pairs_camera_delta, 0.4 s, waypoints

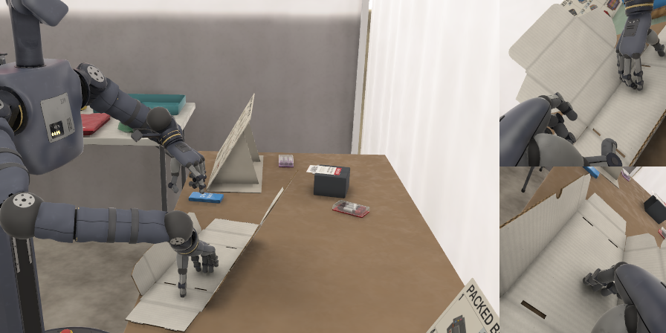R -141 278 1393, 1 94 35, 28 -34 90, 96, tips 15 -11 122, 21 106 124, 4 107 125, -13 107 122, -28 104 102. L -171 66 1589, 10 97 24, -75 -9 66, 26, tips 48 -34 110, 16 -102 115, 5 -50 102, -10 -40 84, -21 -38 65. Base. Camera 1516, 1 -94 -33

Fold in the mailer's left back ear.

R: position x=-4 y=+14 z=+4 rotation rx=-1.5 ry=-0.7 rz=+1.3 grip=-9 thumb thumb_x=+0 thumb_y=+3 thumb_z=+1 index index_x=+0 index_y=+0 index_z=+0 middle middle_x=+1 middle_y=-4 middle_z=+3 ring ring_x=+0 ring_y=+0 ring_z=+0 little little_x=+0 little_y=+0 little_z=+0 | L: position x=+2 y=+1 z=+0 rotation rx=+0.0 ry=+0.0 rz=+0.1 grip=+2 thumb thumb_x=+10 thumb_y=-69 thumb_z=-37 index index_x=+11 index_y=-39 index_z=-17 middle middle_x=-1 middle_y=-104 middle_z=+0 ring ring_x=-7 ring_y=-99 ring_z=+20 little little_x=-20 little_y=-81 little_z=+25 | base forward=+0 left=+0 turn_left=+0.0
